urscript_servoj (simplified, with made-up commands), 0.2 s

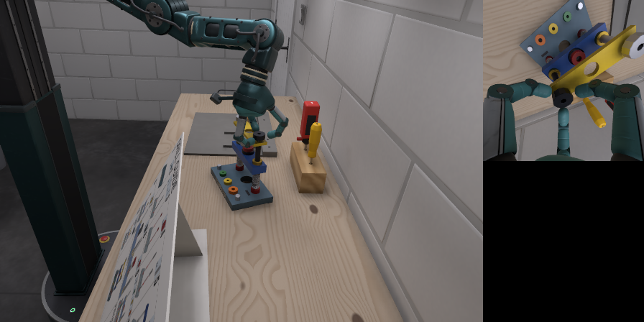R joints 28 62 30 -22 -98 -73, 593 -274 186, 22 20 -95, 70 65 30, 41, tips 0 -29 136, 25 14 136, -25 14 136. Torso joints 812. Base. Camera 500 -1008 547, 6 86 -51, 100 -4 4
servoj([0.4910, 1.0758, 0.5230, -0.3803, -1.7175, -1.2765])
rq_move(185)
set_thumb([0.000, -0.029, 0.136])
set_index([0.025, 0.014, 0.136])
set_middle([-0.025, 0.014, 0.136])
set_torso([0.812])
set_base([0.000, 0.000, 0.0000])

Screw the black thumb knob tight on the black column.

servoj([0.4923, 1.0653, 0.5454, -0.3886, -1.5365, -1.7498])
set_index([0.024, 0.014, 0.136])
set_middle([-0.024, 0.014, 0.136])
set_base([0.000, 0.000, -0.0001])
